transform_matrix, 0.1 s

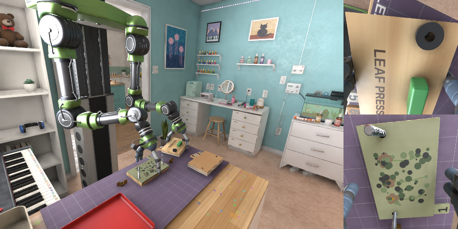R 455 -95 917, 0 0 -100, -99 12 0, 123, tips 0 -71 145, 12 69 146, -12 70 146. L 442 184 894, -1 -3 -100, 99 16 -1, 104, tips 0 61 146, 12 -60 147, -12 -60 147. Base. Camera 903 -597 1370, -52 80 -30, 83 56 4
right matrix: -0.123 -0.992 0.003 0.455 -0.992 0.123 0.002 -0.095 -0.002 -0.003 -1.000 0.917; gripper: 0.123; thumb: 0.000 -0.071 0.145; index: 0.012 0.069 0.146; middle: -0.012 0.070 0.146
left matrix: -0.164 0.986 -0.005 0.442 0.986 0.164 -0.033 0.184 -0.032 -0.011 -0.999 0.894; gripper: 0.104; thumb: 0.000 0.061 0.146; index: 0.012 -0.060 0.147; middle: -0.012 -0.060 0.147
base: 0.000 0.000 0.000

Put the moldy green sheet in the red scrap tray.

right matrix: -0.122 -0.992 0.006 0.455 -0.992 0.122 -0.001 -0.095 0.000 -0.006 -1.000 0.897; middle: -0.012 0.069 0.146
left matrix: -0.164 0.987 -0.004 0.442 0.986 0.163 -0.034 0.184 -0.033 -0.010 -0.999 0.895; gripper: 0.089; thumb: 0.000 0.032 0.147; index: 0.012 -0.032 0.147; middle: -0.012 -0.032 0.147
